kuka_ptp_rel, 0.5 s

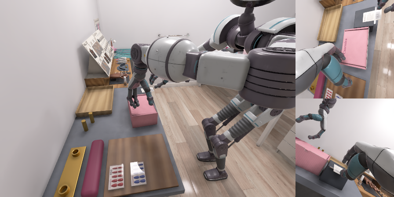R joints 55 51 -64 138 -35 -65 80, 608 -80 915, 73 14 -67, 66 12 74, 26, tips 21 34 153, 30 81 155, 6 81 154. L joints 123 50 -98 105 83 -78 14, 695 224 961, -28 39 -88, -70 54 47, 81, tips 22 -7 153, 30 -108 155, 6 -109 154. Torso joints 426. Base. Camera 696 833 1375, -4 -84 -54, -100 4 0

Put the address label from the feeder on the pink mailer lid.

R: PTP_REL {A1 -0.64, A2 -0.10, A3 -0.03, A4 -0.86, A5 -0.92, A6 0.74, A7 0.65}
R: GRIP(26.3)
L: PTP_REL {A1 0.00, A2 -0.09, A3 0.06, A4 -0.31, A5 0.37, A6 -0.30, A7 -0.43}
L: GRIP(81.1)
